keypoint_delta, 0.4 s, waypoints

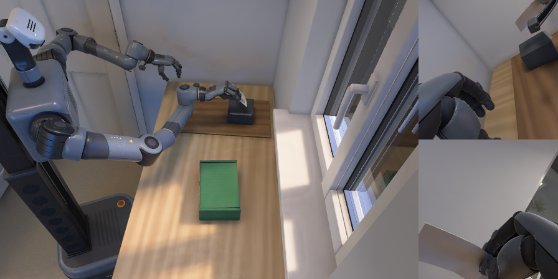R 119 872 1037, 84 54 -6, 54 -84 -3, 0, tips 17 42 122, 24 54 125, 6 55 124, -13 50 121. L -179 922 1254, 25 97 6, -93 26 -25, 42, tips 17 -18 123, 26 -76 125, 6 -76 124, -15 -77 121. Base. Camera 1896, 0 74 67, 100 0 0

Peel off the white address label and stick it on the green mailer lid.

R500500499497504500502496500t501511496i499491496m500497498r500500500 L502500500498501499499501498t500500500i501499499m500500500r500500500 B500500446
